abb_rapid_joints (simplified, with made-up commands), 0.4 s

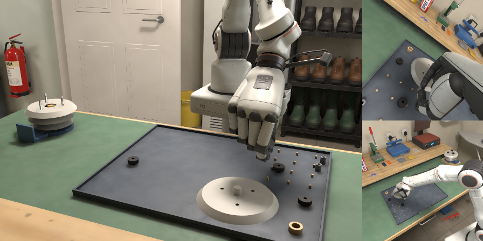R joints -33 19 106 -49 31 54, 619 315 884, 0 1 -100, 100 7 1, 0, tips 24 49 154, 26 78 157, 9 62 94, -14 58 83, -30 58 76. Torso joints 440. Base. Camera 1359 528 1263, -81 -46 -36, -50 87 0
MoveAbsJ [-33.5,19.2,106.4,-48.7,30.5,54.4], v10, fine, tool0;
g_MoveTo 0.0;
Set_thumb [24.4,49.4,154.4];
Set_index [26.0,78.3,156.9];
Set_middle [9.3,62.0,93.6];
Set_ring [-13.8,58.3,83.3];
Set_little [-30.4,58.2,75.5];
Set_torso [440.4];
Set_base [0.0,0.0,0.0];

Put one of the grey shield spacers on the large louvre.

MoveAbsJ [-25.6,12.5,114.0,-49.7,30.7,55.5], v300, fine, tool0;
Set_thumb [25.3,53.8,152.8];
Set_index [27.2,74.2,155.2];
Set_middle [9.3,63.0,91.6];
Set_ring [-14.8,60.3,81.3];
Set_little [-30.2,58.7,74.0];
